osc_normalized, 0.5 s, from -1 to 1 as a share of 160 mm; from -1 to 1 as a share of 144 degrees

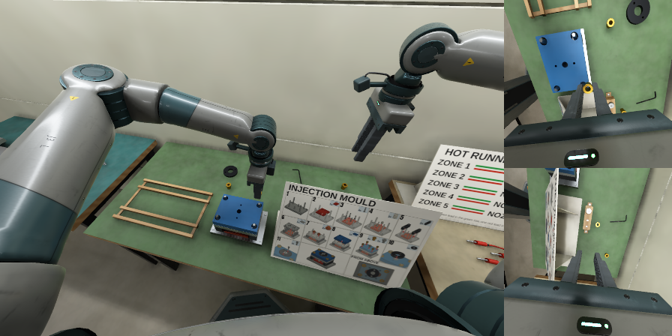R 472 -364 1198, 0 0 -100, 94 -33 0, 30. L 473 -67 1033, 1 0 -100, 94 -33 1, 24. Base. Camera 134 -11 1540, 67 -6 -74, -10 -100 0

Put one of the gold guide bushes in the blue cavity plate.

[0.002, 0.000, -0.001, 0.000, 0.000, 0.000, 0.52, -0.046, -0.003, -0.041, 0.000, 0.000, 0.000, 0.98, 0.000, 0.000, 0.000]
